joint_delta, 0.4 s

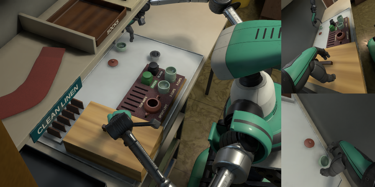R joints -40 138 54 74 116 -46 -3, 714 -240 882, 1 -2 -100, 91 42 0, 68, tips 15 5 124, 24 88 126, 7 88 125, -10 40 66, -21 39 60. L joints 139 85 -96 110 123 -81 -34, 467 293 957, 0 0 -100, -43 90 0, 62, tips 15 -8 124, 24 -85 126, 6 -85 125, -10 -40 66, -21 -40 59. Torso joints 103. Base. Camera 202 840 1866, 24 -61 -76, -93 -36 0

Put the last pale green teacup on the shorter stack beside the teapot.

R473507504466508509480501t500500500i500500500m500500500r500500500l500500500 L500500500500500500500499t500500500i500500500m500500500r500500500l500500500 B500500500
